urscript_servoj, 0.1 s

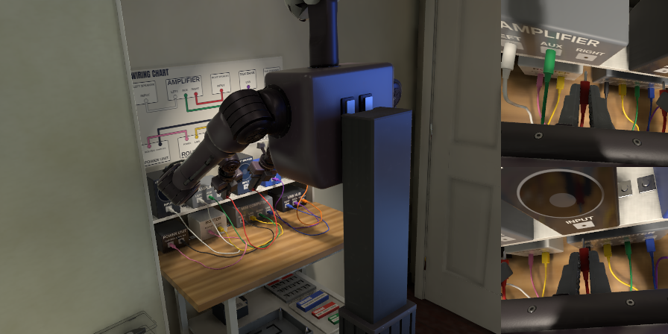R joints 15 10 -10 93 -38 -64 56, 613 -130 1031, 56 18 -80, -1 -97 -23, 10. L joints 47 21 -61 84 -44 -52 110, 611 -2 1030, 56 -19 -80, 0 -97 23, 10. Torso joints 915. Base. Camera -714 736 1565, 81 -52 -27, -56 -82 -7
servoj([0.2604, 0.1691, -0.1772, 1.6241, -0.6620, -1.1135, 0.9786]) # right
rq_move(231) # right
servoj([0.8248, 0.3612, -1.0656, 1.4583, -0.7667, -0.9063, 1.9146]) # left
rq_move(231) # left
set_torso([0.915])
set_base([0.000, 0.000, 0.0000])

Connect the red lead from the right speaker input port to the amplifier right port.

servoj([0.2770, 0.1670, -0.1755, 1.6019, -0.6614, -1.1086, 0.9732]) # right
rq_move(254) # right
servoj([0.8326, 0.3592, -1.0726, 1.4426, -0.7482, -0.8964, 1.8995]) # left
rq_move(255) # left
set_base([0.000, 0.000, -0.0001])
